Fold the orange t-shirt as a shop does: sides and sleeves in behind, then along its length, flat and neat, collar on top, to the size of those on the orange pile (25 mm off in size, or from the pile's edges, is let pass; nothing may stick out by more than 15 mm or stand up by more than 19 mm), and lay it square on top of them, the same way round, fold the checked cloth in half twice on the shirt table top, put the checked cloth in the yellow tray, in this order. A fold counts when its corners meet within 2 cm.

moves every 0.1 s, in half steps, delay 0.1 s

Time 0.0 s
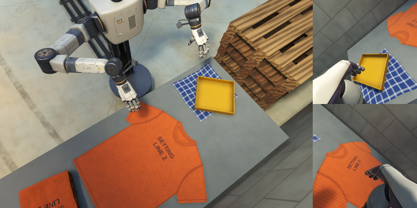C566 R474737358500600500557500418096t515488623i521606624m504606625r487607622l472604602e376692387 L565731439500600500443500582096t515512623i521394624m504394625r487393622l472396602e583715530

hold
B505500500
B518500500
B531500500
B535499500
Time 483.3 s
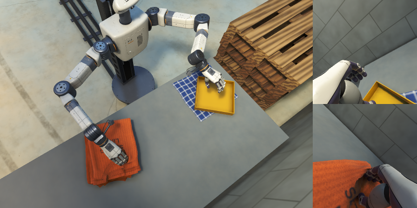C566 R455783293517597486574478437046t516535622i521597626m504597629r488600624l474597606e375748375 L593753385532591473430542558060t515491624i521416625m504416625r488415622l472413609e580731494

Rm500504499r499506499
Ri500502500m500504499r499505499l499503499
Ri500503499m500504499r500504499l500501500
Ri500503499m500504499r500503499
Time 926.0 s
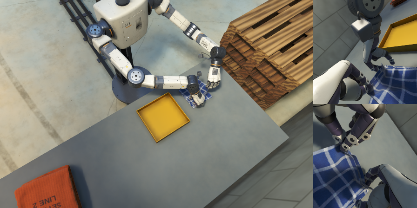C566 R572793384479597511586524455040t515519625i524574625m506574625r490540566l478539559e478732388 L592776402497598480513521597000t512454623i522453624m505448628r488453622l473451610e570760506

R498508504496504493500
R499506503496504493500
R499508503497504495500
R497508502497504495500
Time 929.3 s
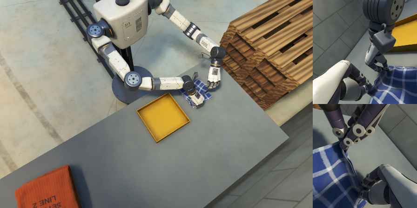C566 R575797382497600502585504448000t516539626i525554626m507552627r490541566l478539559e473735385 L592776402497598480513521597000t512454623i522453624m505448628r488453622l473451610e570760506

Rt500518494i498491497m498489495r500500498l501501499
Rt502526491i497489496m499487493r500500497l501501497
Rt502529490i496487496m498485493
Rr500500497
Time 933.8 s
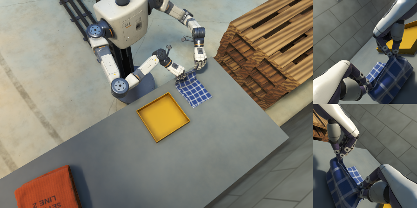C566 R547774419529594485585467459000t517539626i526550626m509551628r490543556l478542551e456734374 L574773437503594467491533594000t513454623i522453624m505449628r488453622l473451610e561768550

R475530536496498493500e503522510 L476532535493502500500
R476530535496500493500 L476532535493500500500
R475532533496500493500 L478534534493500500500
R477532532496500493500 L478534534493502500500
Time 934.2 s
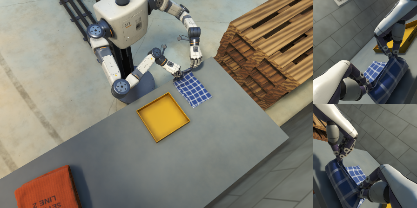C566 R543780426535592483583462460000t517539626i526550626m509551628r490543556l478542551e456740376 L569779444504592462492538592000t513454623i522453624m505449628r488453622l473451610e554768562

R476534530496498493500 L478536534493502500500
R479534531498498492500 L480536533492500498500
R478534529498500492500e503530517 L479538531493500500500
R480534528497500495500 L481538530493500500500
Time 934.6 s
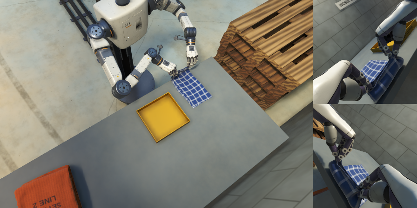C566 R538786432539590481581456462000t517539626i526550626m509551628r490543556l478542551e456747379 L564786451504590457493544590000t513454623i522453624m505449628r488453622l473451610e547767573

R480536528497500495500 L481540530493500500500
R481536527496500493500 L481538530493500500500
R482532525 L481534527493500500500t505484493
R486526520497500495500 L485528523
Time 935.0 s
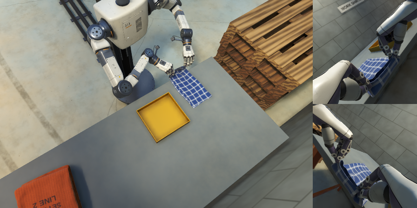C566 R534793438544588479579452463000t517539626i526550626m509551628r490543556l478542551e456754383 L560794457504588452493548587000t512453623i522453624m505450627r488453622l473451610e540764581

R490520515 L490522515496500500500
R493516511499500498500e502508508 L492516510
R497508506 L496508505
L499504503
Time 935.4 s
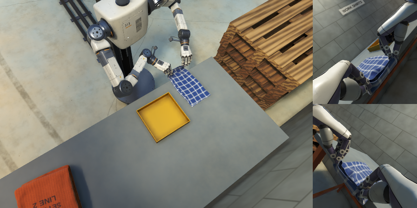C566 R532798441546586478578449463000t517539626i526550626m509551628r490543556l478542551e456758385 L558798460505586449493551586000t513453623i522453624m505450627r488453622l473451610e539760585

hold
L500500500
R500500500
hold
L500498500t504489495i498507497m500505496r500497500l499498500
L500496500t503504500i499494501m499495498r499489501l496489501
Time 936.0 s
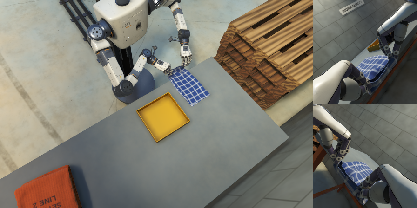C566 R532798442546586478578449463000t517539626i526550626m509551628r490543556l478542551e456758385 L558799460505586449493551586000t513453623i522453624m505450627r488453622l473451610e539760585

L498490501t503519502i499479502m500486499r499479501l498480501
L498482504t503520502i499478501m500483500r500478500l500479500
L499470503503500501500t502523502i500484501m500489499l502485499
L503456498507500500500t500513500i500491499m500490499l502494499
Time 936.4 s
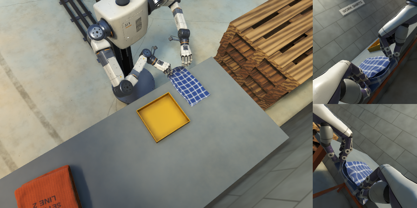C566 R532798442546586478578449463000t517539626i526550626m509551628r490543556l478542551e456758385 L558797461504586449493551586013t515466624i521437626m504438626r487435623l470434611e538760585

L511444491514500501500l501497499
L518438483517500501500t500502500
L516454484514500501500
L507478491
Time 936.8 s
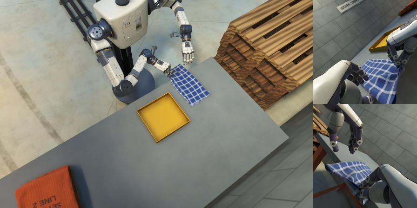C566 R532798442546586478578449463000t517539626i526550626m509551628r490543556l478542551e456758385 L559786459504590456493544590035t515478624i521429625m504428625r487428622l472427609e542761582

hold
hold
hold
L506500487503500501500t500492500i500507500m500507500r500508500l500508500
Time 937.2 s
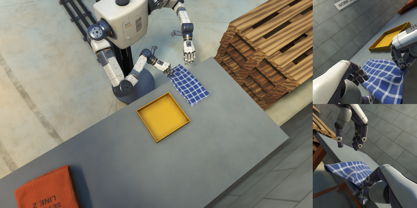C566 R532798442546586478578449463000t517539626i526550626m509551628r490543556l478542551e456758385 L560784458504591459493541591035t515478625i521428625m504428625r487428622l472426609e545760580

L511500475t500487500i500512500m500512500r500513500l500512500
L519500461505498501500t500487500i500512500m500512500r500513500l500512500
L522500450507496500500t500497499i499502500m500501500r500505500l501505500
L529500434510496501500t501486496i499507498m500503499r500503500l501503500
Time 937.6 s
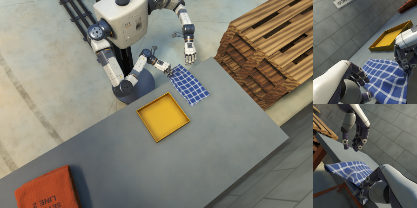C566 R532798442546586478578449463000t517539626i526550626m509551628r490543556l478542551e456758385 L562784454503592461492539592015t515468625i522438626m504438625r487439622l472437609e548763575

L533500422510496501500t500496498i499503499e534544396
L536500416510496501500t501485495i500509497m500506498l500502500e532538388
L536500416510496501500t502480491i500512496m500507498
L533500415512496500500t503477489i500513495m500507498
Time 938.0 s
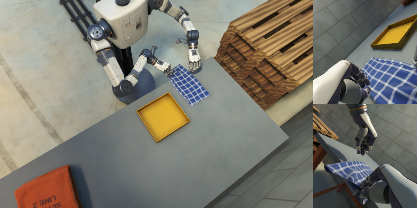C566 R532798442546586478578449463000t517539626i526550626m509551628r490543556l478542551e456758386 L569784440503595468489532594002t516459622i521444624m504441624r487442622l473440609e555772555

L532504416512496500500t499509504i500498502m500500502
L528506414510494501500t501503502i499501500m500499501
L525510413510494501500t500511505i499497501m500497502
L521512413512494500500i500499501
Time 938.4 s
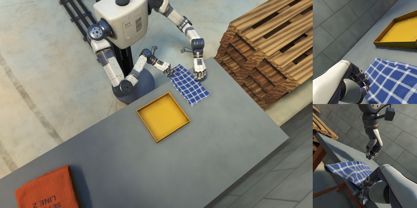C566 R532798442546586478578449463000t517539626i526550626m509551628r490543556l478542551e456758386 L576785422503597476486524596000t515457622i521444625m504444625r487442622l472440609e560774533

L519514414513494502500t500506502
L516518414513494502500
L516524416510494501500
L511530428507494500500t500501500
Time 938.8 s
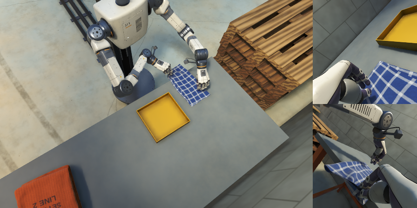C566 R532798442546586478578449463000t517539626i526550626m509551628r490543556l478542551e456758386 L580788405502599485482515597005t515463624i521443626m504443625r487442622l472440609e562772512

L510532446504496500500
L507532468503498501500
L505528485502498499500
L501516495
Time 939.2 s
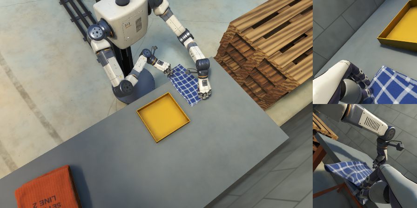C566 R532798441546586478578449463000t517539626i526550626m509551628r490543556l478542551e456758385 L582794394502599490479510597006t515464624i521443626m504442625r487442622l472440609e560770500

L499506498
hold
hold
hold
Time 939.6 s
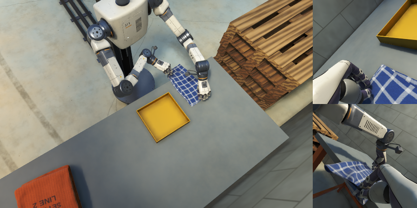C566 R532798442546586478578449463000t517539626i526550626m509551628r490543556l478542551e456758385 L582796393502599490478510597006t515464624i521443626m504442625r487442622l472440609e559770499

hold
L501502502
L501504502
L498506501
L498508501
L498510501
